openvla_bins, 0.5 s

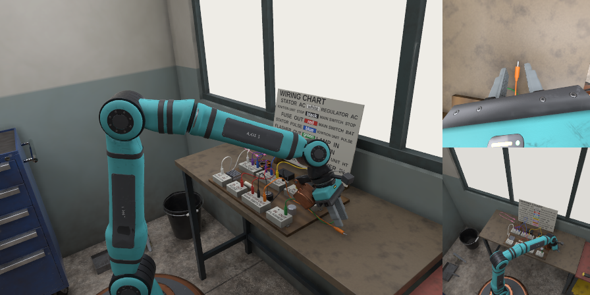R 364 218 956, 42 90 9, -61 36 -70, 33. Base. Camera 658, -10 -92 -39

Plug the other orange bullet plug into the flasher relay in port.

129 139 133 128 128 128 77 128 128 128
